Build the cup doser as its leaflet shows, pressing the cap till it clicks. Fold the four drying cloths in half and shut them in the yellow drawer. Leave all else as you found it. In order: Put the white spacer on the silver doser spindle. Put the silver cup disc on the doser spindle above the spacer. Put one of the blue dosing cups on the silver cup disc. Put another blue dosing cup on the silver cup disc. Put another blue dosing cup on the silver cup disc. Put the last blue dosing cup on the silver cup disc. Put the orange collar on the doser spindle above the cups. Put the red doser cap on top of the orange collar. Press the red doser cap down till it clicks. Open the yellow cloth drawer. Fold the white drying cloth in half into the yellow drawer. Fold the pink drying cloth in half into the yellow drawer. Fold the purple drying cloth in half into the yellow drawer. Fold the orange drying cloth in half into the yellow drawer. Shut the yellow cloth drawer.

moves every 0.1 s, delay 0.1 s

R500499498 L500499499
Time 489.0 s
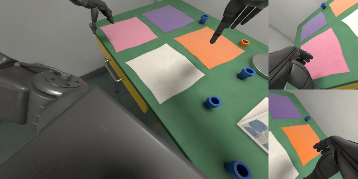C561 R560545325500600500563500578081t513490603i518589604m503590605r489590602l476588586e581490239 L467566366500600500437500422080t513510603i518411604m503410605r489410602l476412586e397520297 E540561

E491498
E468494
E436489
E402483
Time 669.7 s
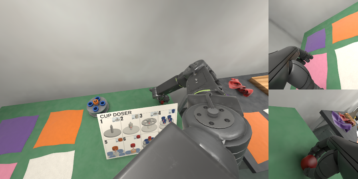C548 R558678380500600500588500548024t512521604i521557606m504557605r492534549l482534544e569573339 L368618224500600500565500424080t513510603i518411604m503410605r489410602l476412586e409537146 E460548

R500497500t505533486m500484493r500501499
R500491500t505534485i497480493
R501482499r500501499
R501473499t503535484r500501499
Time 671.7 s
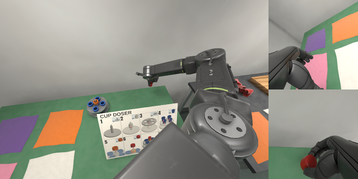C548 R530641396501600499551500586024t513521604i521557605m506557605r492536547l482535543e574560339 L368618224500600500565500424080t513510603i518411604m503410605r489410602l476412586e409537146 E460548

R476483505500487500500
R481486503500490501500e495493503
R487491501500493501500
R494494500
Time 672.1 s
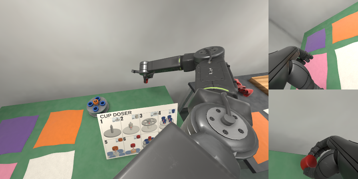C548 R522635398501600499537500593024t513521604i521557605m506557605r492536547l482535543e572558340 L368618224500600500565500424080t513510603i518411604m503410605r489410602l476412586e409537146 E460548

hold
hold
hold
hold
B503505499
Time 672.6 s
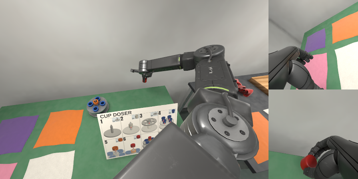C548 R520634398500600499533501594024t513521604i521557605m506557605r492536547l482535543e571557341 L368618224500600500565500424080t513510603i518411604m503410605r489410602l476412586e409537146 E460548

B507515498
R498499499 B512526496
R494498497501500499500 B517536495
B522544494
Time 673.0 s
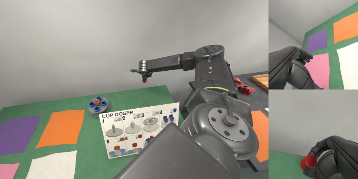C548 R519635397500600499533501594024t513521604i521557605m506557605r492536547l482535543e568557340 L367617223500600500565500424080t513510603i518411604m503410605r489410602l476412586e406537145 E460548

B525551493
B527556492
B528558492
R502499499 B528559492
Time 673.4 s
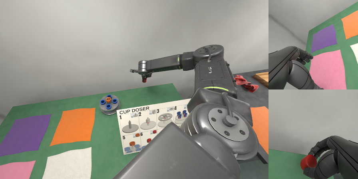C548 R519634398501600500533500594024t513521604i521557605m506557605r492536547l482535543e571557341 L367618224500600500565500424080t513510603i518411604m503410605r489410602l476412586e409537146 E460548

B528558492
B527555492
B524549493
B521543494
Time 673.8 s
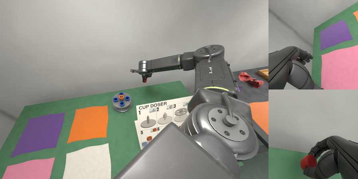C548 R520634398501600500533500594024t513521604i521557605m506557605r492536547l482535543e569557340 L368618224500600500565500424080t513510603i518411604m503410605r489410602l476412586e406537146 E460548

B517534495
B512524497
B506513498
B502507498
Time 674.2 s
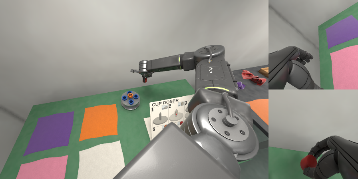C548 R521634398501600500534500594024t513521604i521557605m506557605r492536547l482535543e574557341 L369619224501600500565500424080t513510603i518411604m503410605r489410602l476412586e411537146 E460548

B502510495
B506520489
B510532482
B513542476
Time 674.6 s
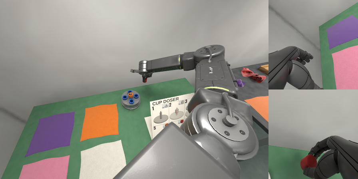C548 R519635397500600500534500594024t513521604i521557605m506557605r492536547l482535543e568557340 L367617223499600500565500424080t513510603i518411604m503410605r489410602l476412586e406537145 E460548

B515550472
B517555468
B518558467
B518559466
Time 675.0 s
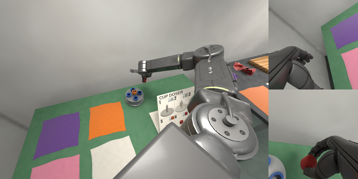C548 R519634398501600500533500594024t513521604i521557605m506557605r492536547l482535543e571557341 L367619224500600500565500424080t513510603i518411604m503410605r489410602l476412586e409537147 E460548

B517557468
B516552470
B514545474
B511537479
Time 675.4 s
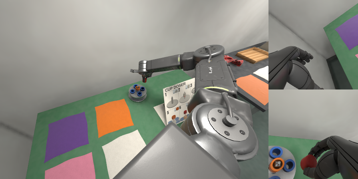C548 R520634398501600500533500594024t513521604i521557605m506557605r492536547l482535543e572557341 L368619224500600500565500424080t513510603i518411604m503410605r489410602l476412586e409537147 E460548

B508527485
B504515491
hold
hold
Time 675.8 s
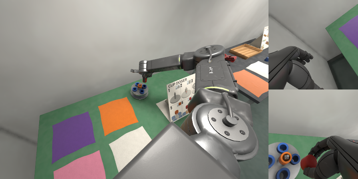C548 R521634398501600500533500594024t513521604i521557605m506557605r492536547l482535543e574557341 L369619224501600500565500424080t513510603i518411604m503410605r489410602l476412586e411537147 E460548

hold
Rt506536483m498483493
hold
hold
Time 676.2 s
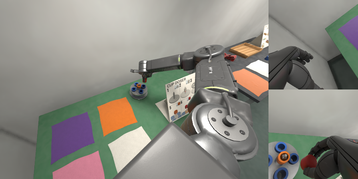C548 R519634398500600500534500594024t513521604i521557605m506557605r492536547l482535543e570557340 L367618223500600500565500424080t513510603i518411604m503410605r489410602l476412586e408537146 E460548

hold
hold
hold
Rt501536483i497478492m500485494
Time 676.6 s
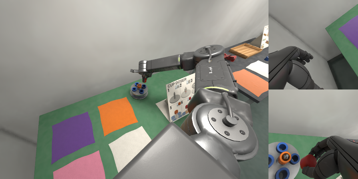C548 R520634398501600500533500594023t516520604i520558606m505555605r492536547l482535543e572557341 L368618224500600500565500424080t513510603i518411604m503410605r489410602l476412586e409537146 E460548

hold
hold
hold
R498501500
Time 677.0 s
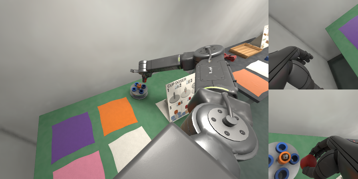C548 R520634398500600500533500594023t516521604i519558606m505556605r492536547l482535543e571557341 L368618224500600500565500424080t513510603i518411604m503410605r489410602l476412586e409537146 E460548

R495504502t500536483m500485493
R491507505
R489510507
R487513509
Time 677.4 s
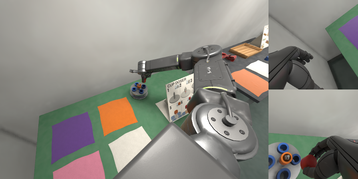C548 R518635399500600500533500594024t514521604i519558606m505556605r492536547l482535543e569558342 L368618224500600500565500424080t513510603i518411604m503410605r489410602l476412586e409537146 E460548

R487516509
R487518509
R490519508
R492518508
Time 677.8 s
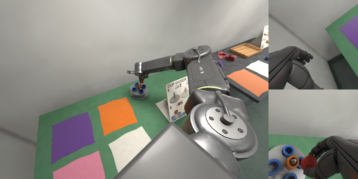C548 R514640401501600500534500594024t513521604i519558606m505556605r492536547l482535543e563560344 L368618224500600500565500424080t513510603i518411604m503410605r489410602l476412586e409537146 E460548

R494518507
R496515506
R499512504
R500507502
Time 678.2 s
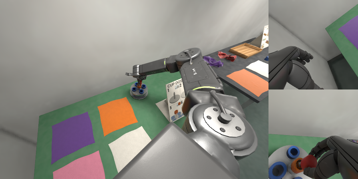C548 R511647404501600500533500594024t513521604i519558606m505556605r492536547l482535543e557563345 L368618224500600500565500424080t513510603i518411604m503410605r489410602l476412586e409537146 E460548

hold
hold
Rt502536484
hold
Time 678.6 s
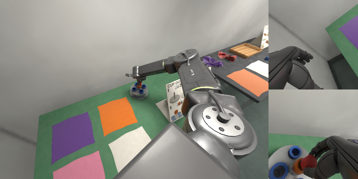C548 R511649405501600500533500594024t513521604i519558606m505556605r492536547l482535543e556564345 L368618224500600500565500424080t513510603i518411604m503410605r489410602l476412586e409537146 E460548

R500499500
hold
hold
hold
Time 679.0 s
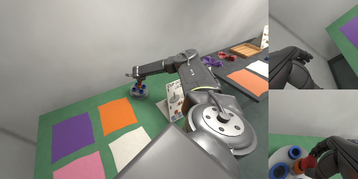C548 R511649405501600500533500594024t510521604i519557606m505557605r492536547l482535543e556564345 L368618224500600500565500424080t513510603i518411604m503410605r489410602l476412586e409537146 E460548

Rt505533485i498481493
Rt505530488i499483494m500486494
R500500499t505527490i499484495m500487495
Rt505526491i498485495m500488495
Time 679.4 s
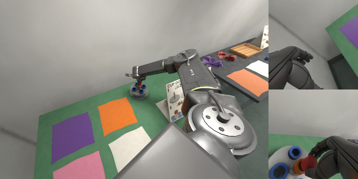C548 R511649405500600500533500594024t509521604i520557605m505557605r492536547l482535543e556564345 L368618224500600500565500424080t513510603i518411604m503410605r489410602l476412586e409537146 E460548

R500500500t505524492i497486496
Ri497487496m500489496
Rt504523493
Rt504522493m499490496
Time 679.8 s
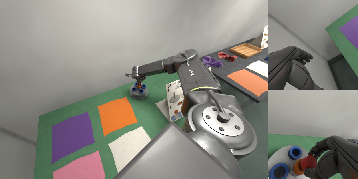C548 R511649405501600500533500594024t511520604i521557606m506557605r492536547l482535543e555564346 L368618224500600500565500424080t513510603i518411604m503410605r489410602l476412586e409537146 E460548

hold
hold
R501500499t503522493i498487496m500491497
hold
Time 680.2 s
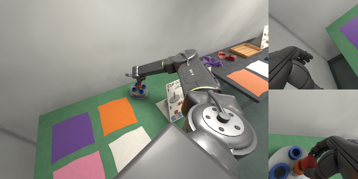C548 R510649405501600500533500594024t512520604i520557606m505557605r492536547l482535543e555564346 L368618224500600500565500424080t513510603i518411604m503410605r489410602l476412586e409537146 E460548

R501501499
R501501499
R501502499
hold
